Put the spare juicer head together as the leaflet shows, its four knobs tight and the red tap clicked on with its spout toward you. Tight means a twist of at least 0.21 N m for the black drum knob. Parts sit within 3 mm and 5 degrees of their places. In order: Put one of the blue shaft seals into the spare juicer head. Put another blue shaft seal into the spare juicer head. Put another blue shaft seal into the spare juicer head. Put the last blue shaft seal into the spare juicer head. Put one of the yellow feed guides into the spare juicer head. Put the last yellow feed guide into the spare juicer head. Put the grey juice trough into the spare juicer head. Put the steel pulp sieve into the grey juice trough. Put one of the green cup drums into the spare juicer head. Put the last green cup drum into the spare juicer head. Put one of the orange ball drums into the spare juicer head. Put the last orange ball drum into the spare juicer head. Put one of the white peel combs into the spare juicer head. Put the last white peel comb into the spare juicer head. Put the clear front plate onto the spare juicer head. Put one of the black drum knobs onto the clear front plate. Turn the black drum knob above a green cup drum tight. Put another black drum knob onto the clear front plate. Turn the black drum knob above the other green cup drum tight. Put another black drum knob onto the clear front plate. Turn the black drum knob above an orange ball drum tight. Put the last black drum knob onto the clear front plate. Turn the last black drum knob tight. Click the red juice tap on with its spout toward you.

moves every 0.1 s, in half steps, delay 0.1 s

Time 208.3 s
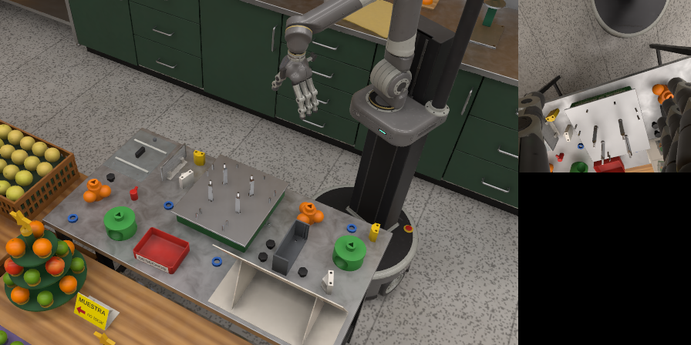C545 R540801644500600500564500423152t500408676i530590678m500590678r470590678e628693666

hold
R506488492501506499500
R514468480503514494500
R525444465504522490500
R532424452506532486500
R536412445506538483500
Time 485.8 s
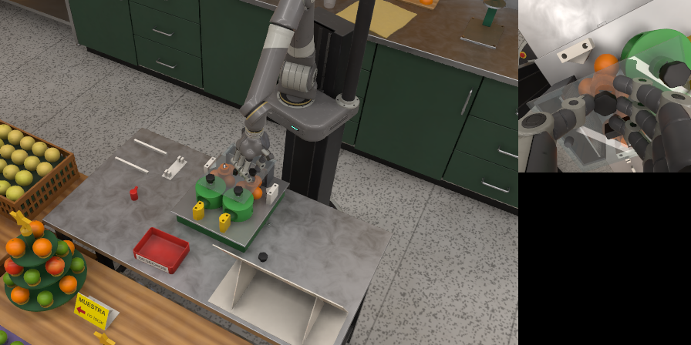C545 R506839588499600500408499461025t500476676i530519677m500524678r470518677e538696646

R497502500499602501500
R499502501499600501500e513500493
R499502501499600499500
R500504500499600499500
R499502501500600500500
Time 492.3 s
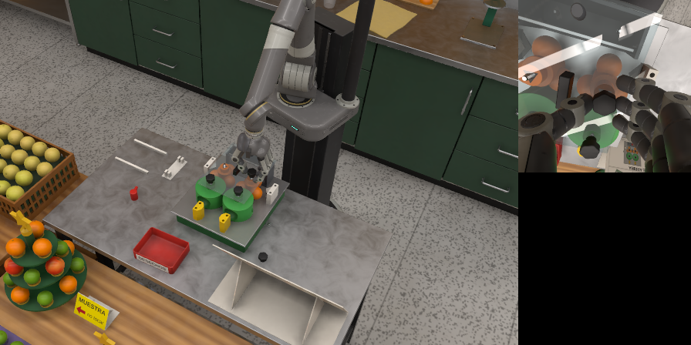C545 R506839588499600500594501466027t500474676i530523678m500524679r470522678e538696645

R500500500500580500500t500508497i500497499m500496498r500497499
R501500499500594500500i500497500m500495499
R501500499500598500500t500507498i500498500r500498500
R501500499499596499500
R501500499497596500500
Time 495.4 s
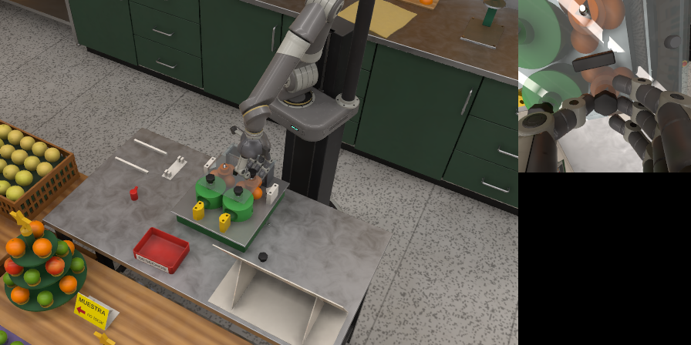C545 R505840588499600500570501571025t500476676i530518677m500525678r470518677e557699635

R501496501t500499500m500501500
R501492501500494500500t500498500i500502500m500502500r500502500e508500503
R501488501500486500500t500497500i500504500m500503500r500504500e508500506
R500488500500454500500t500497500i500505500m500504500r500505500
R500490500500414500500t500493500i500510501m500507500r500510501
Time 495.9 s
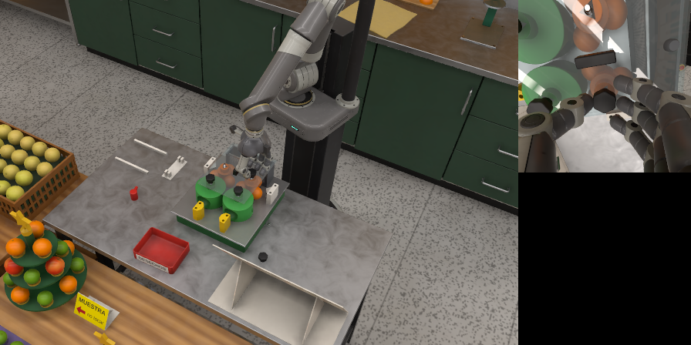C545 R506838588499600500556500583032t500472676i530521677m500527678r470521677e556698637

R499494501500396500500i500509501m500504500r500509501
R500498500501394501500m500502500r500508501
R500500500501394501500t500498500i500504500r500504500
R499498499501394499500
R500498500501396499500r500501500
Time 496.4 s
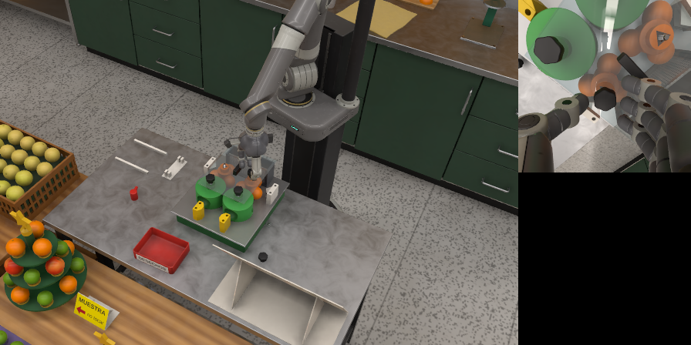C545 R506837588499600500459499591041t500467676i530530678m500531678r470530678e548696642

R500500500500398500500
R501500501500398500500
R500500500500398500500
R500500500500400500500
R500500500500400500500
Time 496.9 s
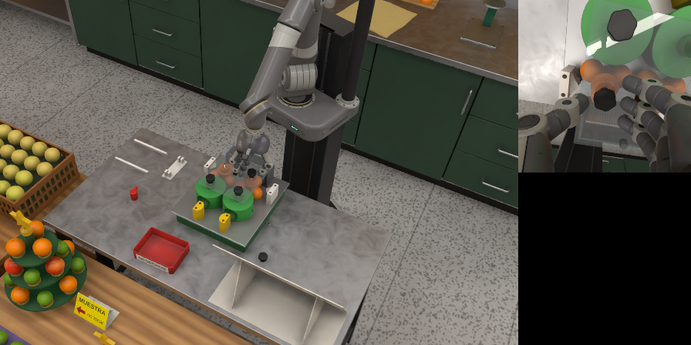C545 R506837588499600500401499516041t500467676i530531678m500531678r470531678e545696645

R500500500501400501500
R499500501501402501500
R500500500501402499500
R500500500501404499500
R500500500500404500500
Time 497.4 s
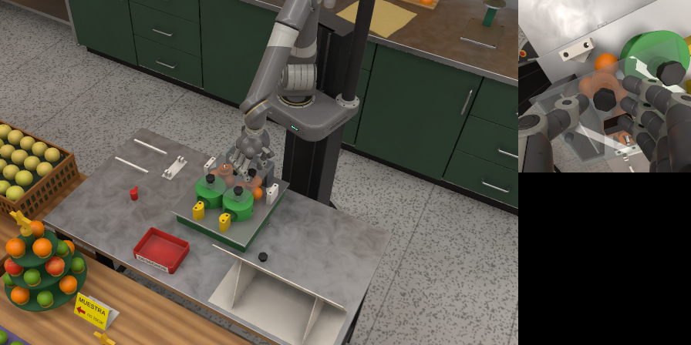C545 R506837588499600500430499429041t500467676i530531678m500531678r470531678e543696646

R500500500500404500500
R499500501501404501500
R499500501501404501500
R500500500501404499500
R500498500501404499500
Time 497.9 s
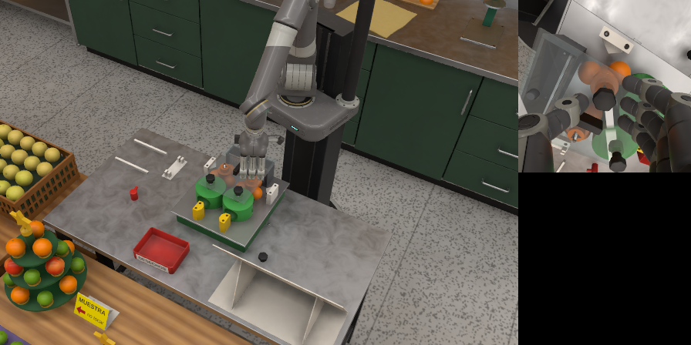C545 R506837588499600500516500401041t500467676i530531678m500531678r470531678e541695646

R500500500500404500500e503500500
R500500500500404500500
R500500500501404501500
R497500500501404501500
R500500500500412500500
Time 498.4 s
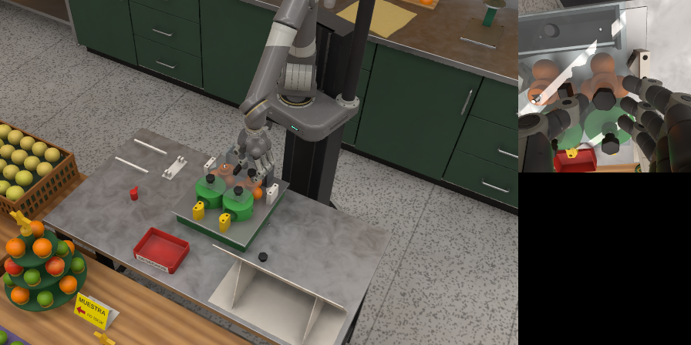C545 R506837588499600500589501454041t500467676i530531678m500531678r470531678e540695647

R500500500500448500500
R500500500
hold
hold
R500506500t500506500i500495500m500495500r500495500
R500512500i500490500m500489500r500490500
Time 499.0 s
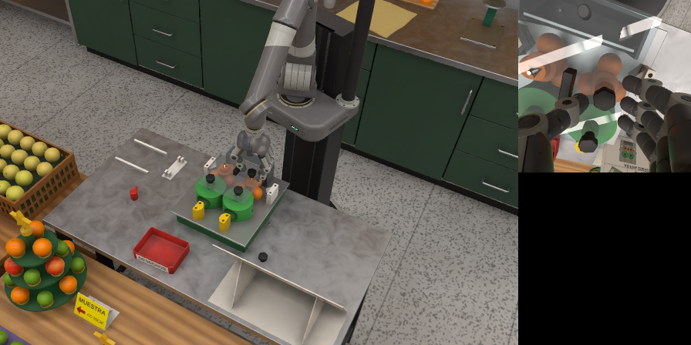C545 R506837588499600500597501476041t500467676i530531678m500531678r470531678e540696646

R500514500500502500500i500494500m500495500r500495500
R500512500500504500500t500506500i500495500m500494500r500495500
R500506500500510500500t500503500i500499500m500499500r500499500
R500502500500522500500t500503499i500499500m500497500r500498500
R500500500500552500500t500505498i500498499m500496499r500497499
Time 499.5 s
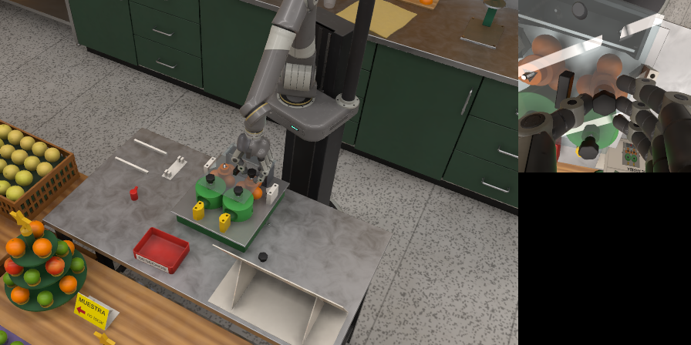C545 R506840588499600500595501469027t500474676i530523678m500524679r470523678e540696644

R500500500500582500500t500507497i500497499m500495498r500497499
R500500500499596499500
R501500501497598500500t500507497i500497499m500494498r500497499
R501500501499600501500t500507498
R501500499500600500500i500498500e513502493
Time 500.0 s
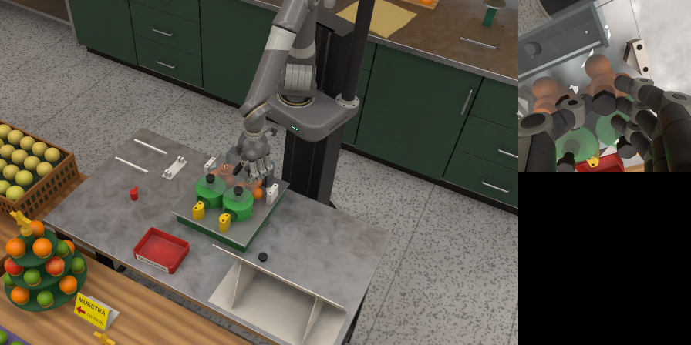C545 R505840588499600500543500410025t500475675i530520677m500524678r470520677e541696643

R501500499500600500500
R501498499500600500500
R501500499499600499500
R501500499499600499500
R501500499500602500500
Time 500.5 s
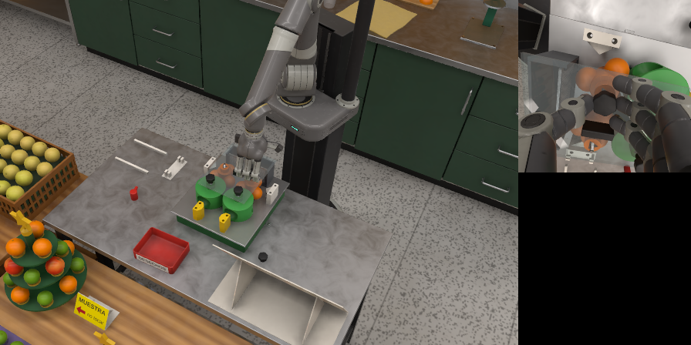C545 R506840588500600500449500414025t500475675i530518677m500524678r470518677e544697642

R501500499500600500500m500493498e517502492
R500500497499600501500
R500500497499602501500
R499500499500604500500
R499500499500604500500
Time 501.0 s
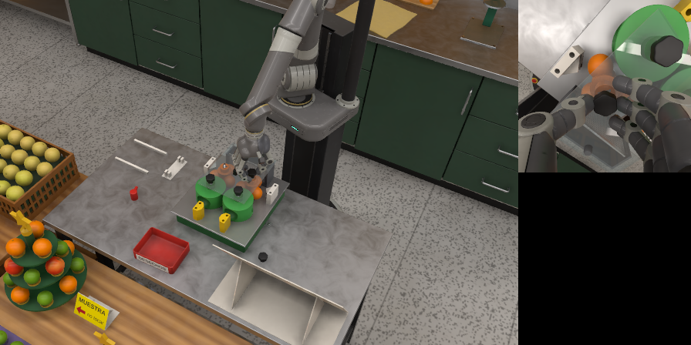C545 R506840588499600500400499495025t500475675i530518677m500524678r470518676e548697640

R499500499499606501500
R499500499497606500500e526504486
R499500499499608499500
R499500499500610500500
R500500500500610500500
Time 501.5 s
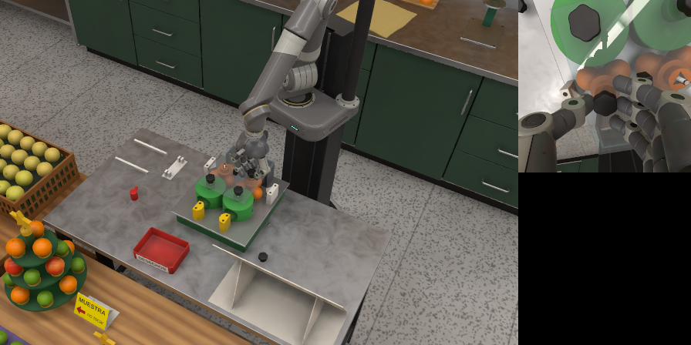C545 R506840588500600500445500583025t500475675i530518677m500524678r470518676e555699635

R500500500499610501500
R499500501500612500500
R499500501500610500500
R500500500500610500500
R500500500500584500500
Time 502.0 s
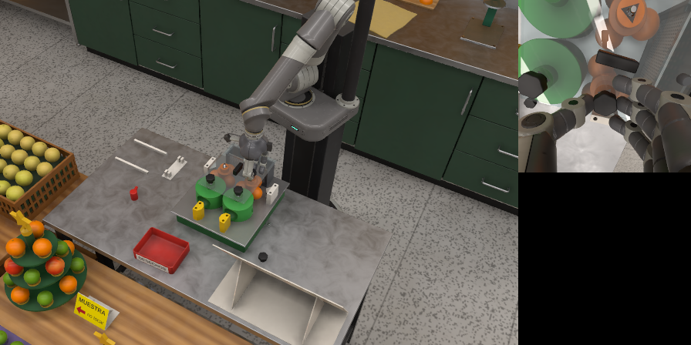C545 R506840588499600500547500588025t500475675i530518677m500524678r470518676e570705626

R500500500500538500500
hold
R501500501500500500500
hold
hold
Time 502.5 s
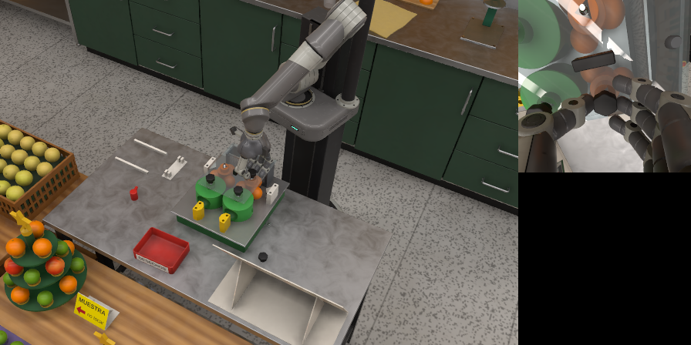C545 R506840588499600500570500572025t500475675i530518677m500524678r470518676e573708624

R500496500t500503499m500496499
R500494500t500501500m500500501
R501490501499492501500t500498500i500502500m500501500r500502500
R501486501500478500500t500497500i500503500m500503500r500503500
R500488503500442500500t500496500i500505500m500504499r500505500
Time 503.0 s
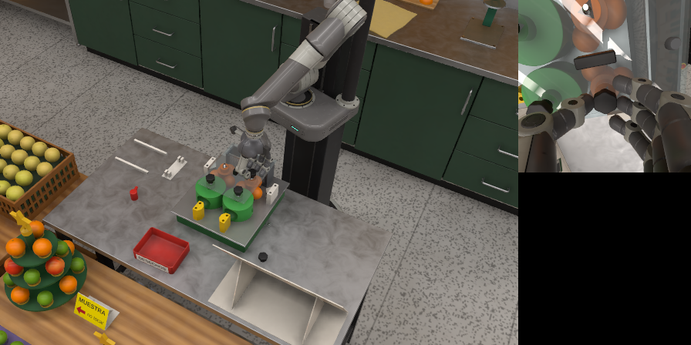C545 R506838588499600500564500577029t500473676i530519677m500525679r470519676e572706626

R499492501500406500500t500493500i500510501m500506500r500509501
R499496501500392500500t500495500i500509501r500509501
R499498499500390500500t500496500i500507501m500502500r500508501
R500498497501390501500
R500498500501390501500i500503500
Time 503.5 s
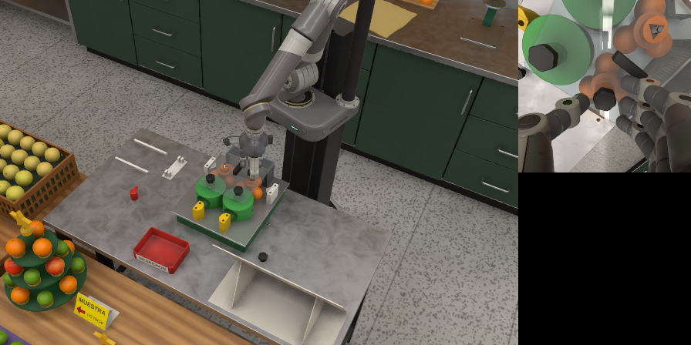C545 R506837588499600500469500595040t500467676i530529678m500531679r470530677e557698638

R500500503501390499500
R500500500501390499500
R499500499500392500500
R500500500500394500500
R501500501500396500500
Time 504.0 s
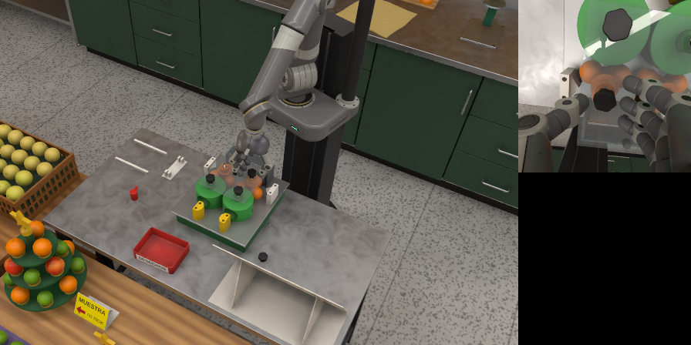C545 R506837588499600500402499520040t500467676i530531678m500531679r470530678e548696642

R500500500500398500500
R500500500501400501500
R500500500501400501500r500501501
R499500501501400499500
R499500501501400499500
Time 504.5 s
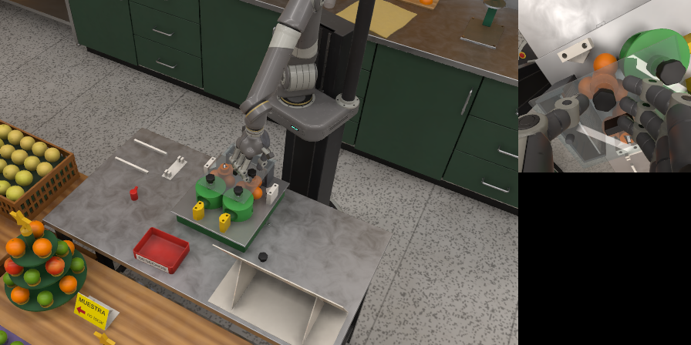C545 R506837588499600500429499430040t500467676i530531678m500531679r470531678e544696644

R500500500500400500500
R500500500500402500500
R500498500501404501500
R500500500501404501500e501500499
R500500500501404499500
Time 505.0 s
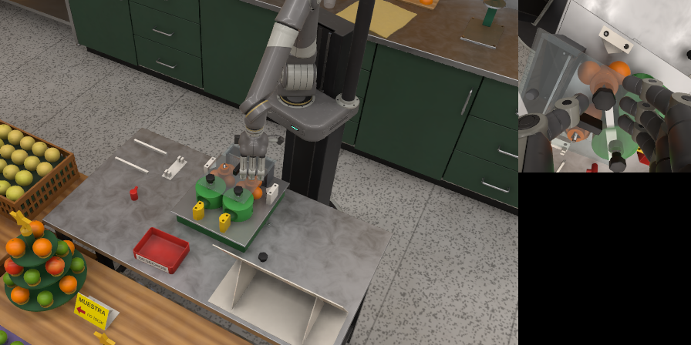C545 R506837588499600500516500401040t500467676i530531678m500531679r470531678e543696645

R500500500501404499500
R499500501500404500500
R500500500501404501500
R500500500501404501500
R500500500500414500500
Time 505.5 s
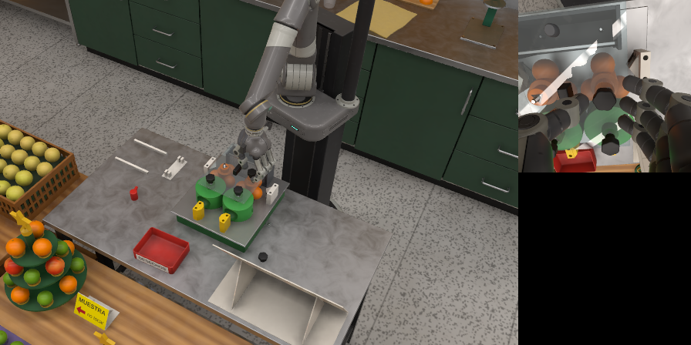C545 R506837588499600500589501454040t500467676i530531678m500531679r470531678e541696646

R500500500500448500500
hold
R500500500
hold
hold
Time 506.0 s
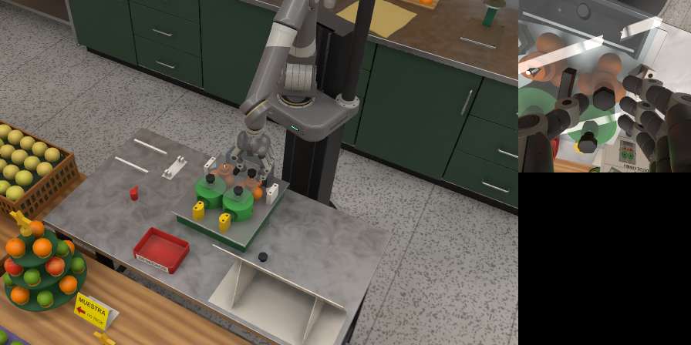C545 R506837588499600500597501476040t500467676i530531678m500531679r470531678e541696646

R500500500t500501500m500498500r500499500
R500506500t500509500i500491500m500494500r500494500
R500512500t500507500i500489500
R500514500500502500500t500505500i500494500m500494500r500494500
R500512500500504500500t500505500i500495500m500494500r500494500
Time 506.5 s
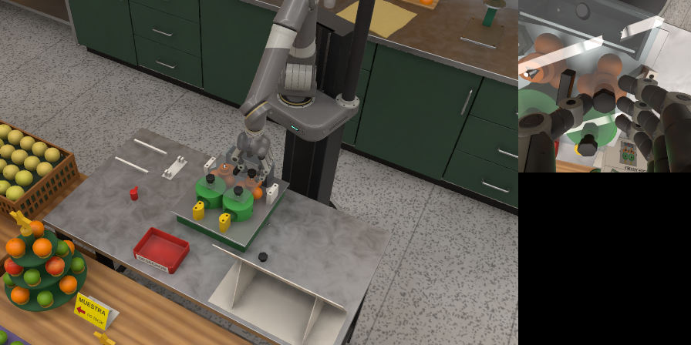C545 R506839588499600500597501475029t500473676i530523678m500525679r470525678e541696644

R500506500500510500500t500502500i500500499m500499500r500499500
R500502500500522500500t500504499i500499500m500498499r500499499
R500500500500554500500t500507497i500498499m500497498r500499498
R500502500499586499500m500496498r500498499
R500502500499598499500t500508497i500497499m500495498r500497499e513502493
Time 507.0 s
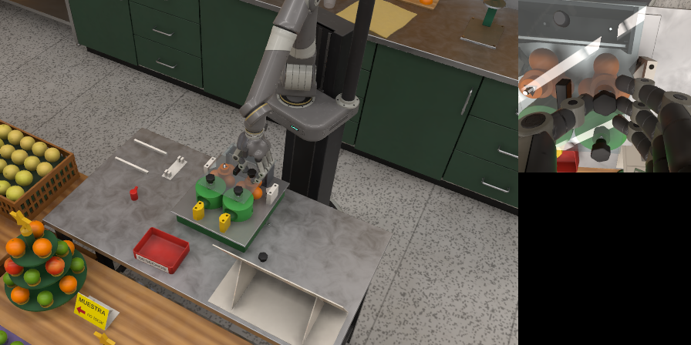C545 R505840588499600500579501438026t500475675i530521677m500524678r470522677e541696643

R501500499500600500500t500507498r500498500
R501500499500600500500i500498500m500494499
R501500499499600501500
R501500499499600501500
R501500499499600499500
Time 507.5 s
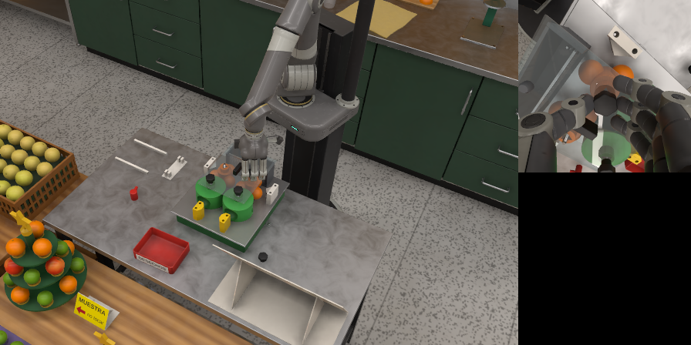C545 R505840589499600500494500400026t500475675i530519677m500524678r470520677e544697642

R500500497499602499500
R500500497500604500500e520502489
R500500497500604500500
R500500497499604501500
R499500499499606501500
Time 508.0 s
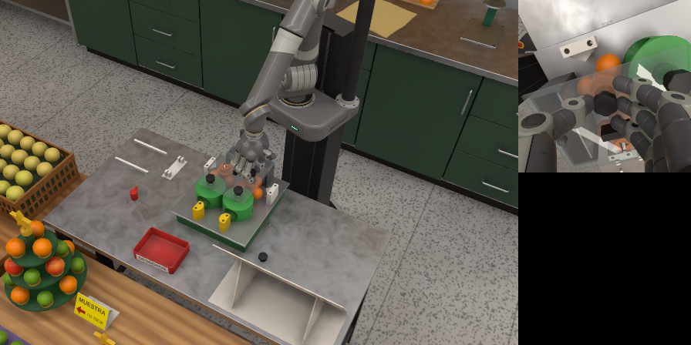C545 R506840588499600500412499452026t500476675i530518677m500525678r470520677e548697639

R499500499500608500500m500494498e526506483
R499502499499610499500m500493498
R499500499497610500500
R499500499499610501500e541512477
R499502499500610500500
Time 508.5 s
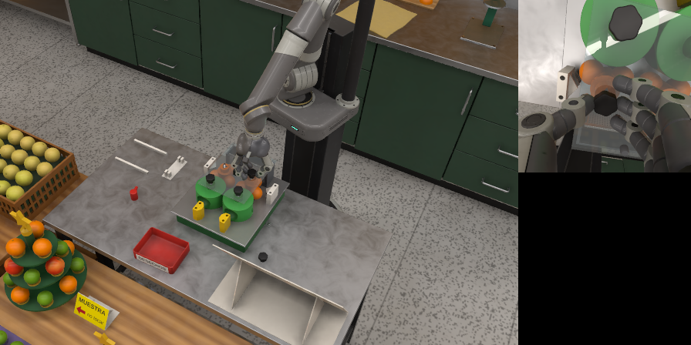C545 R506840588499600500415499553026t500476675i530518677m500525678r470520677e557700634

R500500500500610500500
R499500501499610499500
R499502501499612501500
R499500501500610500500e574544453
R500500503500610500500
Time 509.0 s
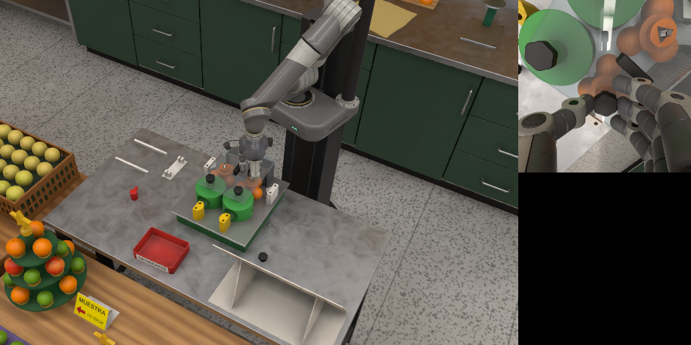C545 R506840588499600500506500600026t500476675i530518677m500525678r470520677e573708624

R499502501500610500500
R501500501500602500500e559554457
R501500501499562499500
R501502501499520499500
R501500501500502500500
